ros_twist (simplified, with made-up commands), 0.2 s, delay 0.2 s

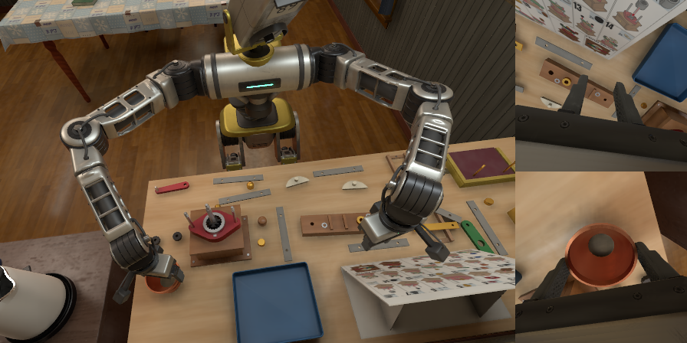R 511 -329 63, 0 0 -100, -27 -96 0, 95. L 550 203 223, 0 0 -100, 23 -97 0, 39. Base. Camera 745 -62 827, -57 3 -82, 12 99 -4

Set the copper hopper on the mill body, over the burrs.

right_twist: {linear: {x: 0.001, y: 0.000, z: 0.204}, angular: {x: 0.00, y: 0.00, z: 0.00}}
right_gripper: {position: 0.085}
left_twist: {linear: {x: 0.000, y: 0.000, z: 0.000}, angular: {x: 0.00, y: 0.00, z: 0.00}}
left_gripper: {position: 0.039}
cmd_vel: {linear: {x: 0.000, y: 0.000}, angular: {z: 0.00}}
